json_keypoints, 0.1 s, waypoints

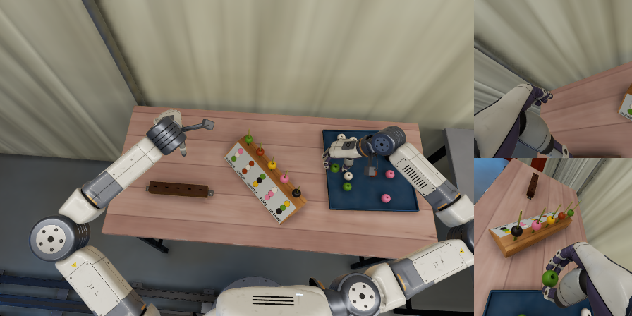R 445 -383 154, -15 1 -99, 64 76 -9, 24, tips 15 27 124, 24 66 126, 6 65 125, -10 41 58, -22 41 52. L 615 91 306, 0 0 -100, -100 0 0, 96, tips 15 12 123, 21 -106 124, 4 -106 125, -13 -107 122, -28 -104 102. Base. Camera 128 25 1151, 40 -9 -91, -25 -97 -2
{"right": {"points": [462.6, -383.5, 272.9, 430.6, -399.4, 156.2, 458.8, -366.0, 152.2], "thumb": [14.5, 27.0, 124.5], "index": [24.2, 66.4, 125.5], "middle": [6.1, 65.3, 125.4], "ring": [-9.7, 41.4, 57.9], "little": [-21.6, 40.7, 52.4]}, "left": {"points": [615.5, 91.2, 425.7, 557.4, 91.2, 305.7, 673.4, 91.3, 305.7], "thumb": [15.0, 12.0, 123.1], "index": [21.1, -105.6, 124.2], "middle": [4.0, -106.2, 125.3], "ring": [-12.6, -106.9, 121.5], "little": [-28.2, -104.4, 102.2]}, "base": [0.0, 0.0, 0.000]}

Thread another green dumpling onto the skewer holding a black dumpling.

{"right": {"points": [442.5, -293.1, 321.5, 415.7, -304.6, 204.2, 432.9, -281.1, 201.6], "thumb": [15.2, 35.9, 122.6], "index": [23.3, 62.4, 124.7], "middle": [6.0, 60.4, 123.5], "ring": [-10.2, 42.3, 56.5], "little": [-21.5, 41.5, 51.1]}, "left": {"points": [615.3, 90.2, 425.8, 557.3, 90.2, 305.8, 673.3, 90.2, 305.8]}, "base": [0.1, 0.4, 0.000]}
